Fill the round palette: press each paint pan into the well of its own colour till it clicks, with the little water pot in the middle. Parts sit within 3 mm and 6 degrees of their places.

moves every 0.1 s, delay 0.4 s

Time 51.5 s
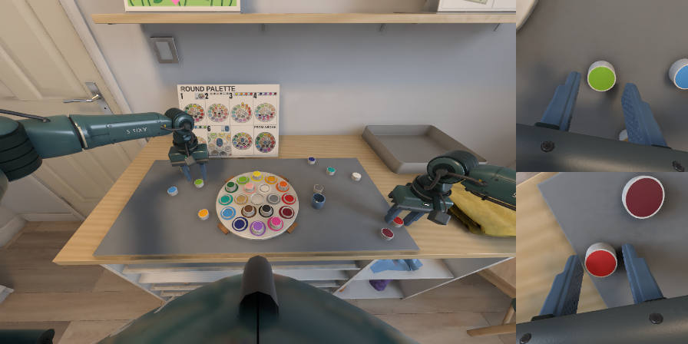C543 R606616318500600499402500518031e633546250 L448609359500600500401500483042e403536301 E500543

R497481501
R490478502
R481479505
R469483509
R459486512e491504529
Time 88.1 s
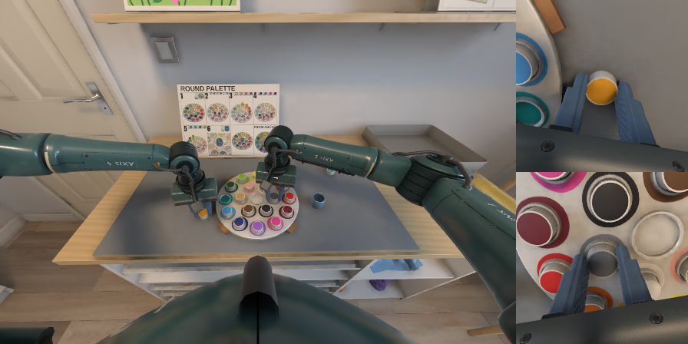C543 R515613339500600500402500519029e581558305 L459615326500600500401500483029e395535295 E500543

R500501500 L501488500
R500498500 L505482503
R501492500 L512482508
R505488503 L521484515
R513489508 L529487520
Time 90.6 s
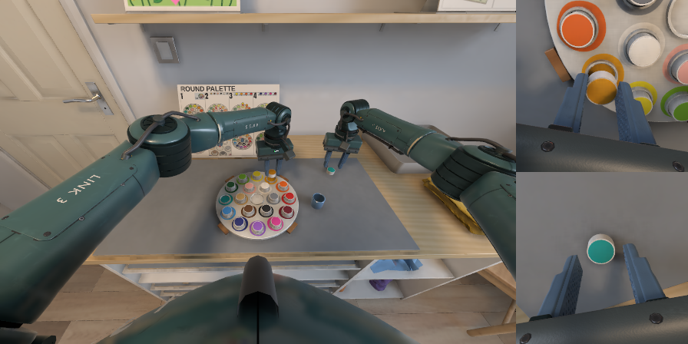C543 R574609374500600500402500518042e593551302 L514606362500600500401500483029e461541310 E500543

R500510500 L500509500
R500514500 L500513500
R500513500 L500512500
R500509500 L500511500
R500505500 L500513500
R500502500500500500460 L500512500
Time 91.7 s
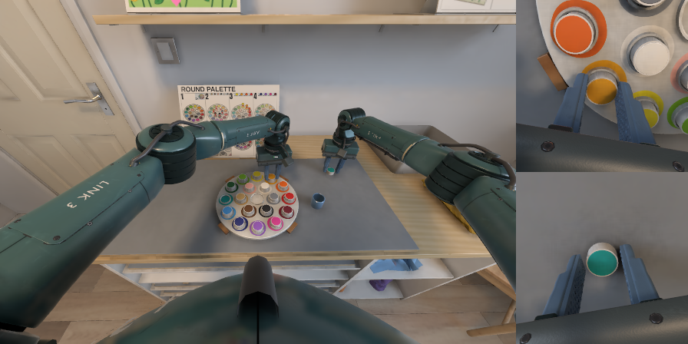C543 R574615374500600500402500518030e592554302 L515612363500600501401500483029e463545310 E500543

hold
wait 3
L500497500500500500514
hold
hold
L500501499499500500500
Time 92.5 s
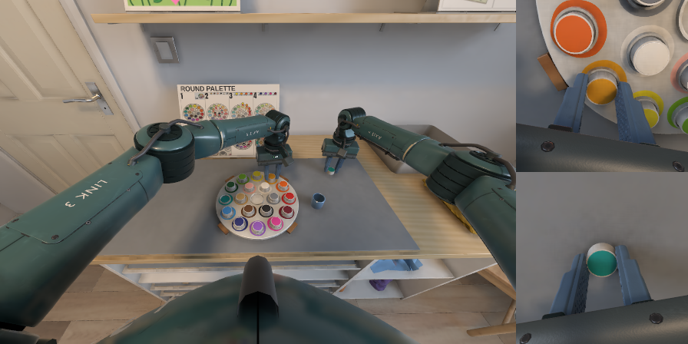C543 R574615374500600500402500518028e592553301 L514612362500600500401500483029e462544309 E500543

R500497500
R500490500
R495483498 L500494500
R486481495 L499483500
R474483491 L494475498
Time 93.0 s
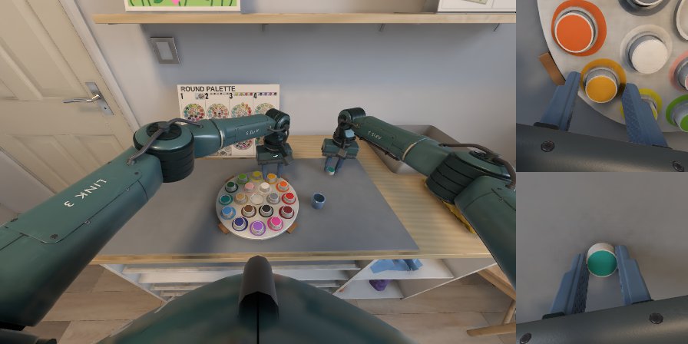C543 R574615374500600500402500518028e592553301 L514611362500600500401500483043e462544309 E500543

R464487487 L487473495
R456490484 L477475490500500500540
R451493482 L467478486500500500540
R448496481 L459481483500500500540
R448499481 L455484481499500500540
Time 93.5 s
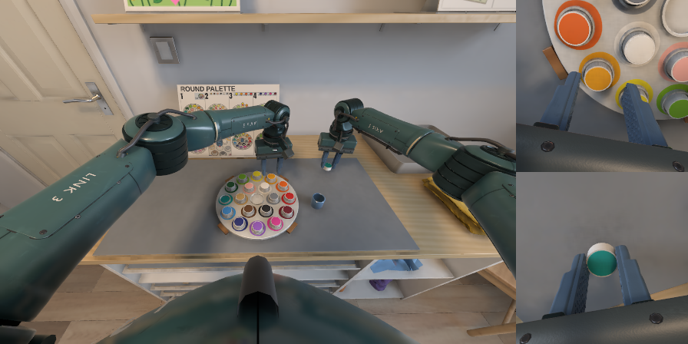C543 R564607370500600500402500518028e593550301 L512602361500600500401500483043e456538311 E500543

R448500481 L453488480499500500540e447485492
R448500481 L453493479499500500534e449487488
R448500481 L452497479
R449501481 L452499479
R448500481 L452500480
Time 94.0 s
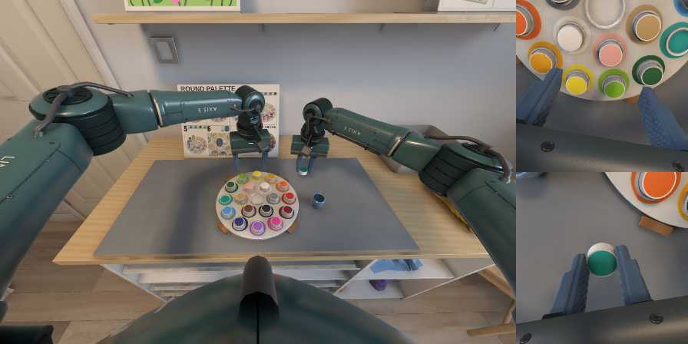C543 R537605361500600500402500518028e586551305 L491593352500600501401500483085e429529310 E500543

R448500481 L453500480
R448500481 L453501479
R448500482 L453501479
R448500482 L452500480
R451501483 L453500480
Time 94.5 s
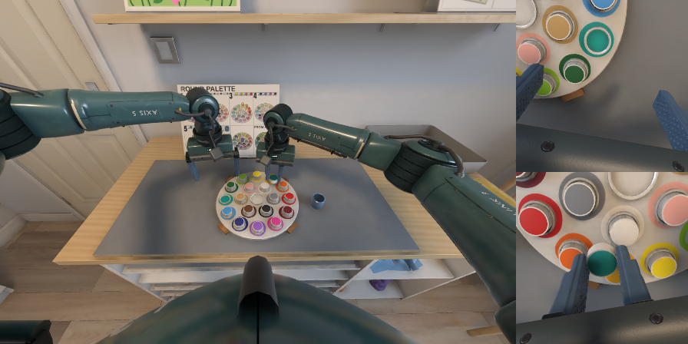C543 R509605351500600500402500518028e571552309 L466592342500600500401500484110e404527300 E500543

R456503484 L454500480e467502464
R463505486 L455500480e471501463
R472506490 L460500482
R482505494 L466500485
R490502497 L475500489
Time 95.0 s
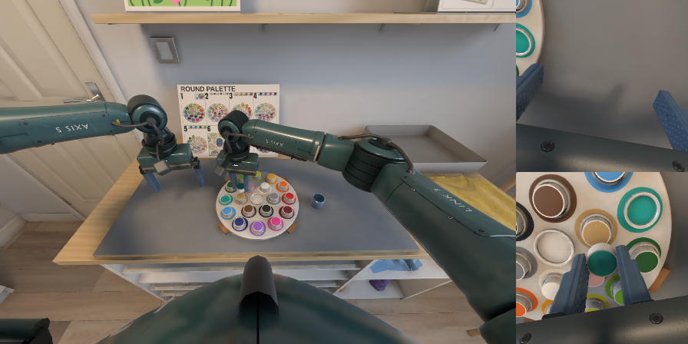C543 R483605342500600500402500518028e550552310 L441592331500600500401500483110e383529283 E500543

L484500493
L492500497
L497500499
hold
hold
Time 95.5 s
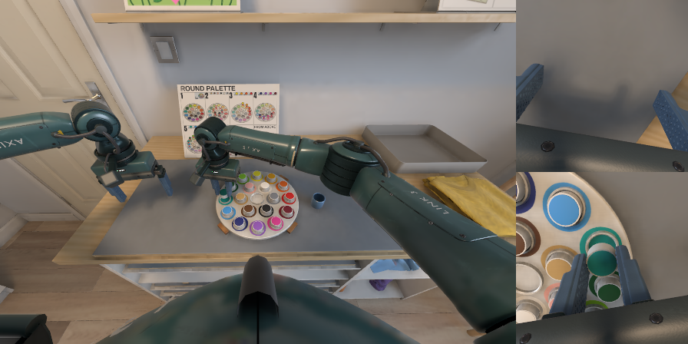C543 R474607339500600500402500518028e542553309 L425591324500600500401500483110e374530269 E500543

R500506499 L500500500
R500511499
R500512500
R500510501
R500511500
R500513500
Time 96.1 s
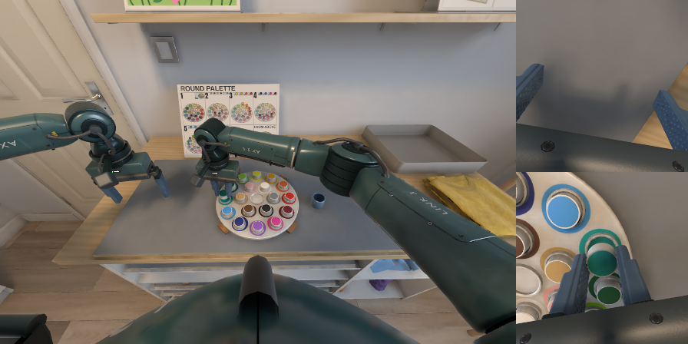C543 R474609339500600500402500518028e542554308 L424591324500600500401500484110e374531268 E500543

R500513500
R500512500499500500500
R500505500
R500499500
R500497500
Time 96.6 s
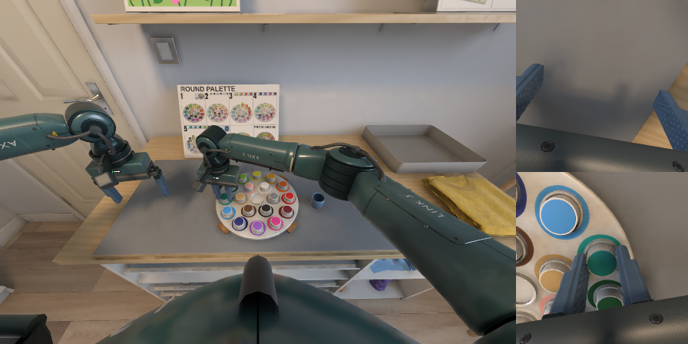C543 R474612340500600501402500518028e542555308 L424591324500600500401500483110e373531269 E500543

hold
hold
hold
R500497500500500500514
hold
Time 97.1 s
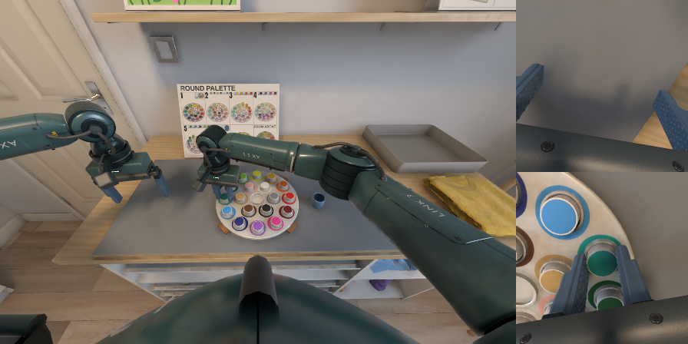C543 R474612339500600500402500518028e542555308 L424591324500600500401500483110e374531268 E500543

hold
hold
R500500500
R501493500
R502486500500500500512
R510484500
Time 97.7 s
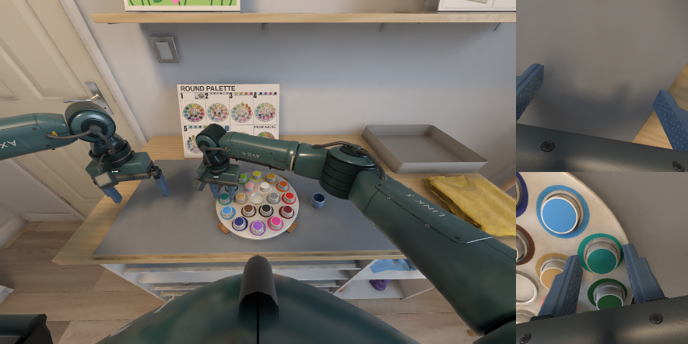C543 R474611339500600500402500518042e542555308 L424591324500600500401500483110e374531268 E500543

R519487499e521500503
R531491499
R539494498
R546497498
R550499498
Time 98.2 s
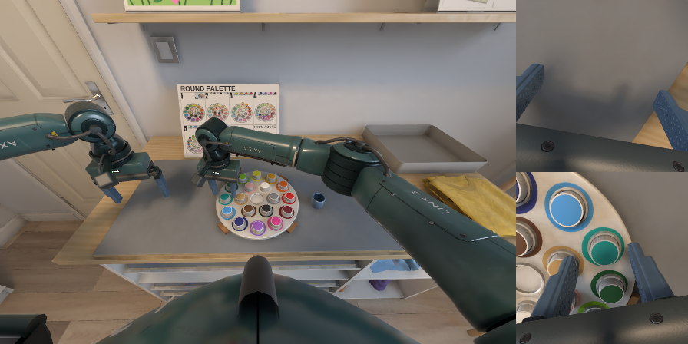C543 R477606339500600500402500518054e547553309 L424591324500600500401500483110e374531268 E500543

R551500498
R550500498
R551501498
R551501498
R551500498
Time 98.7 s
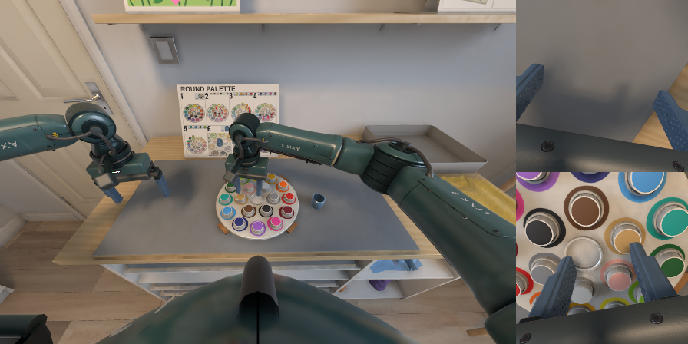C543 R500604338500600500402500518054e571554309 L424592324500600500401500483110e374531268 E500543

R550500498
R549501498
R546502498
R540503499
R532504499
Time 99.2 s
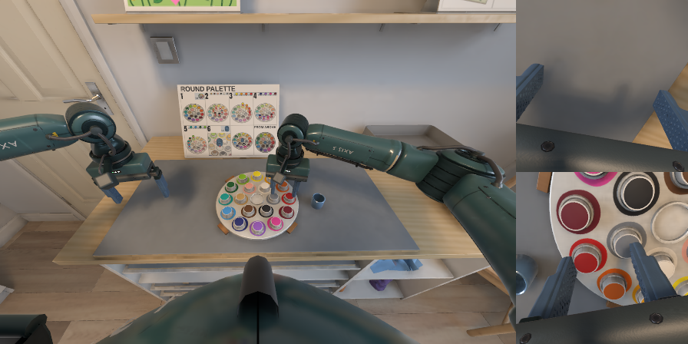C543 R527604337500600500402500518054e595554300 L424592324500600500401500483110e374531268 E500543

R523504499
R513503499
R506502500
hold
hold
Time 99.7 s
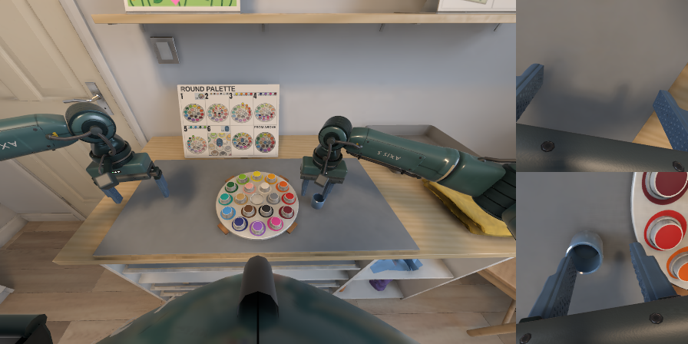C543 R548605336500600500402500518054e609553290 L424592324500600500401500483110e374531268 E500543

hold
R500510501
R500519501
R500517500
R500508500
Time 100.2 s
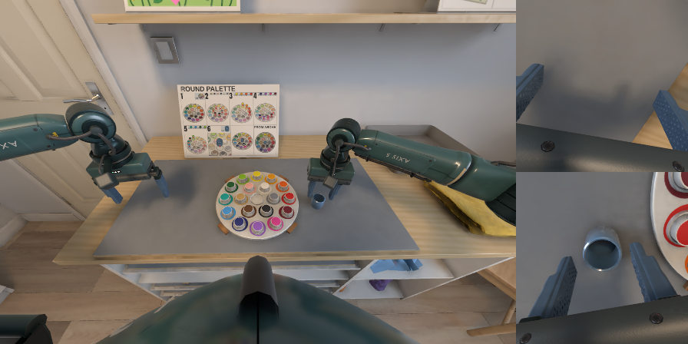C543 R550606335500600500402500518054e609553290 L424592324500600500401500483110e374531268 E500543

hold
hold
R500500500500500500460
R500500500500500500460
R500500500500500500460
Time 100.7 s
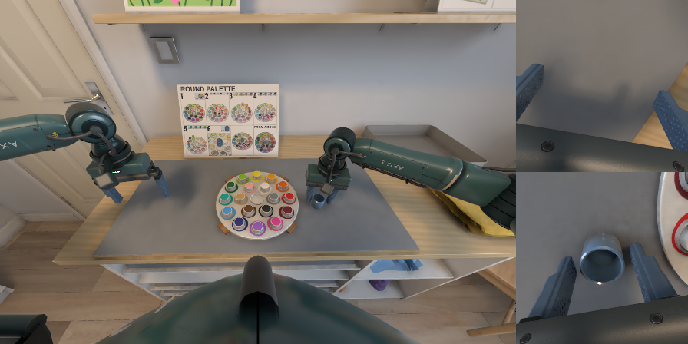C543 R551612336500600500402500518054e609555289 L424592324500600500401500483110e374531268 E500543

R500500500500500500460
R500500500500500500490
R500500500500500500490
R500499500500500500490
R499492500
R498484500
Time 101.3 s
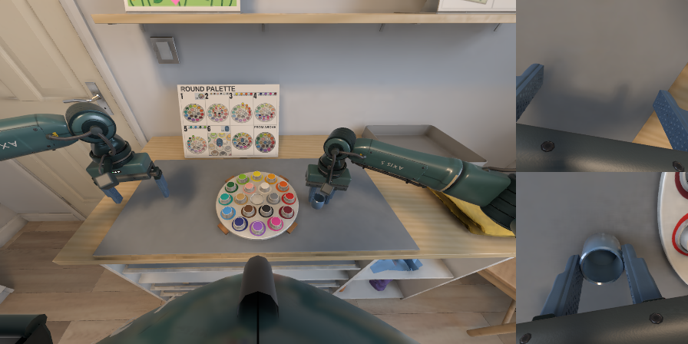C543 R551612336500600500402500518038e609555289 L424592324500600500401500483110e374531268 E500543

R491481501
R483483501
R473486502
R464488503
R458492503
R455495503
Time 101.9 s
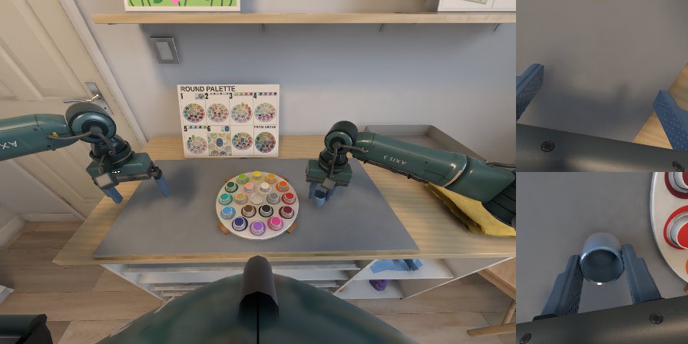C543 R548606336500600500402500518038e607553292 L424592324500600500401500483110e374531268 E500543

R454498503
R455499503
R455501503
R458502503
R463504503
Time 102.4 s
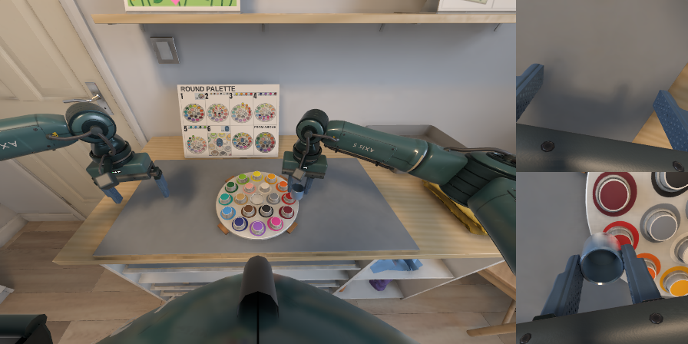C543 R528602338500600500402500518038e591553303 L424592324500600500401500483110e374531268 E500543

R471505502
R480505501
R488504501
R494502501
hold
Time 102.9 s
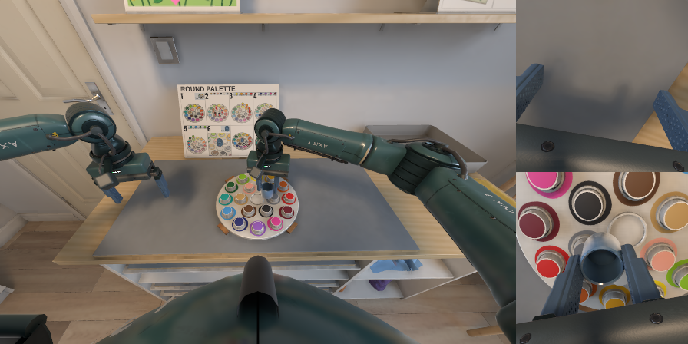C543 R506603339500600500402500518038e572553309 L424592324500600500401500483110e374531268 E500543

hold
hold
R500505500
R500511500
R500512500
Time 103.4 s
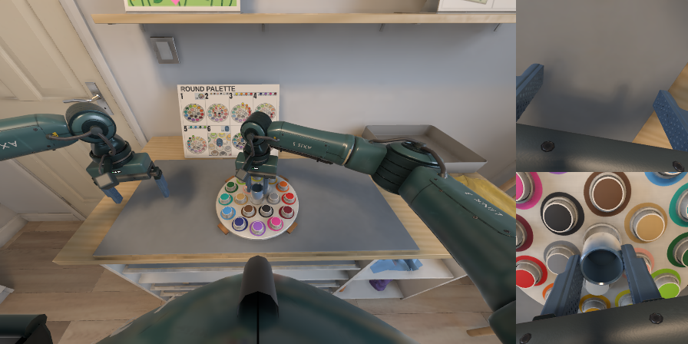C543 R501604340500600500402500518038e569554309 L424592324500600500401500483110e374531268 E500543

R500510499
R500507499
R500505500
hold
hold
R500501500500500500516
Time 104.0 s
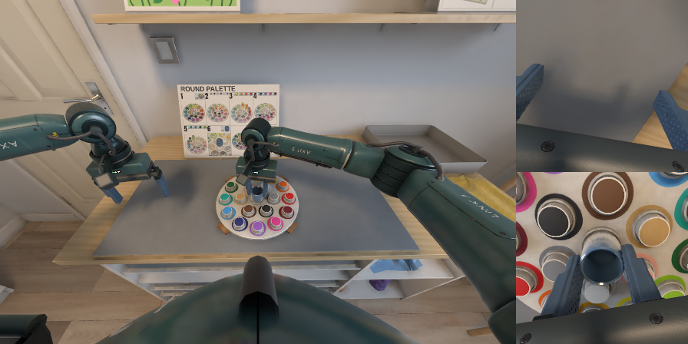C543 R501609340500600500402500518038e569556308 L424592324500600500401500483110e374531268 E500543

hold
hold
hold
R500498500
R501488500
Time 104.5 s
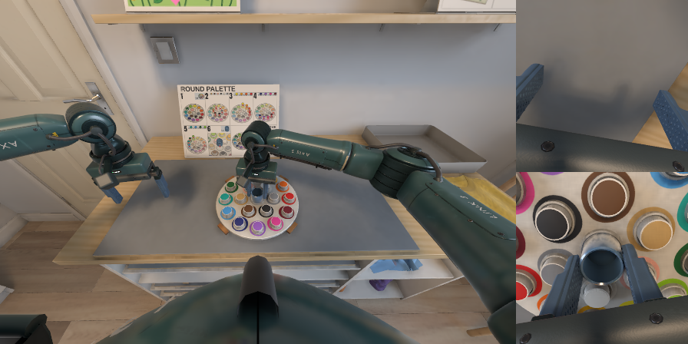C543 R501610340500600500402500518049e569556308 L424592324500600500401500483110e374531268 E500543

R503477499
R509472497
R518473494500500500540
R530477490500500500540
R539479487500500500540
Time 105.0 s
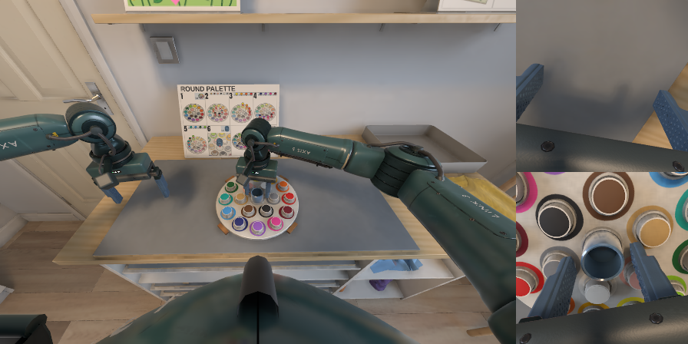C543 R502605339500600500402500518054e570554309 L424592324500600500401500483110e374531268 E500543

R545482484499500500540
R548486483499500500537
R549491483
R546495484
R539498486499499499500
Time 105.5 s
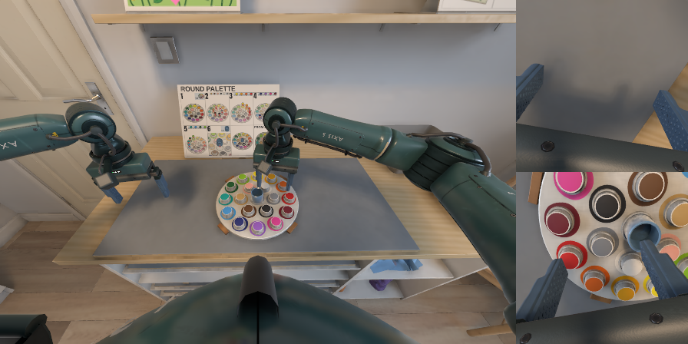C543 R518593334500600500402500518082e586549305 L424592324500600500401500483110e374531268 E500543

R532499489
R522500492
R514501496
hold
R502500500
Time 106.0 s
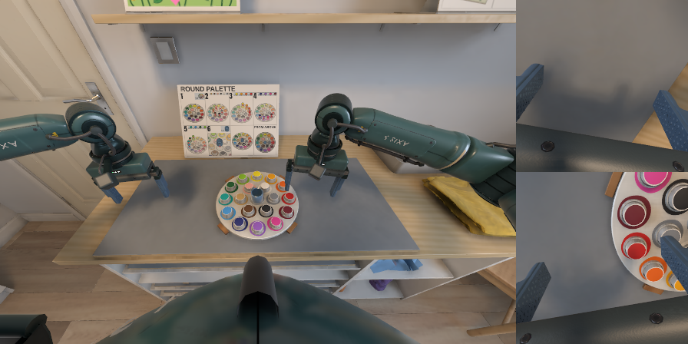C543 R540590326500600500402500518110e606548294 L424592324500600500401500483110e374531268 E500543

hold
hold
hold
hold
hold
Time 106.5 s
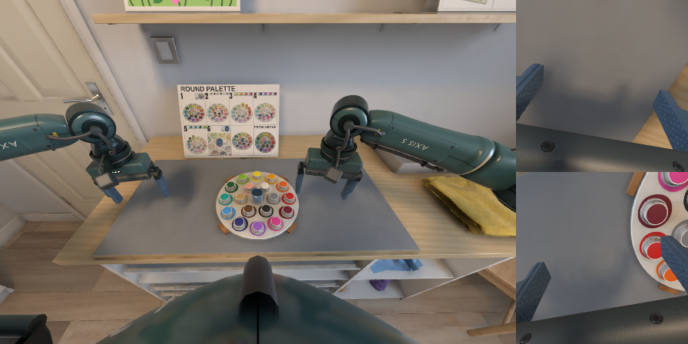C543 R544590325500600499402500518110e609548291 L424592324500600500401500483110e374531268 E500543

hold
hold
hold
hold
hold
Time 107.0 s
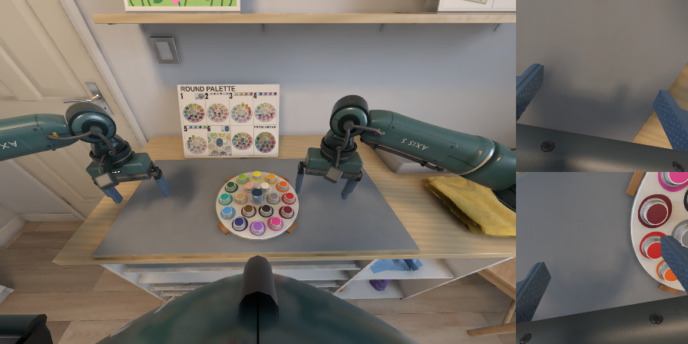C543 R544590325500600499402500518110e609548291 L424592324500600500401500483110e374531268 E500543

done
